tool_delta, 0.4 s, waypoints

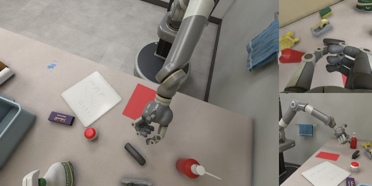R 82 603 51, -20 69 -70, -80 30 53, 0, tips 0 0 175, 30 14 132, 0 14 132, -30 14 132. Camera 739, 6 92 40, 100 -7 0

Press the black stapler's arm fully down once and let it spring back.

R510495523500500500500t500500500i500500500m500500500r500500500
